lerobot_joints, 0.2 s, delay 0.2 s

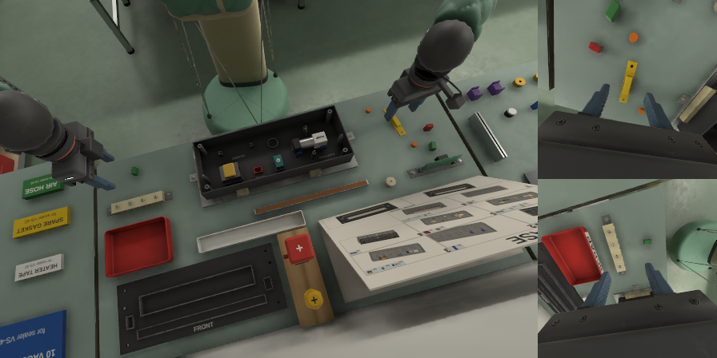R joints 94 44 -90 107 -87 91 -40, 753 -161 149, 0 0 -100, -97 -23 0, 60. L joints 115 87 -122 120 88 -83 54, 577 541 52, -1 0 -100, 35 -94 0, 61. Torso joints 568. Camera 975 241 665, -34 -7 -94, 1 100 -8
{"right_j1.pos": 93.7, "right_j2.pos": 44.0, "right_j3.pos": -89.9, "right_j4.pos": 106.7, "right_j5.pos": -86.7, "right_j6.pos": 91.5, "right_j7.pos": -40.4, "right_grip.pos": 55, "left_j1.pos": 114.8, "left_j2.pos": 86.5, "left_j3.pos": -121.8, "left_j4.pos": 120.2, "left_j5.pos": 87.6, "left_j6.pos": -83.1, "left_j7.pos": 53.6, "left_grip.pos": 55, "t1.pos": 567.7}

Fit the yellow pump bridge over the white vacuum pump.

{"right_j1.pos": 93.8, "right_j2.pos": 44.0, "right_j3.pos": -89.8, "right_j4.pos": 106.8, "right_j5.pos": -86.7, "right_j6.pos": 91.5, "right_j7.pos": -40.3, "right_grip.pos": 55, "left_j1.pos": 114.8, "left_j2.pos": 86.7, "left_j3.pos": -122.3, "left_j4.pos": 120.3, "left_j5.pos": 86.9, "left_j6.pos": -82.5, "left_j7.pos": 53.8, "left_grip.pos": 55, "t1.pos": 567.5}
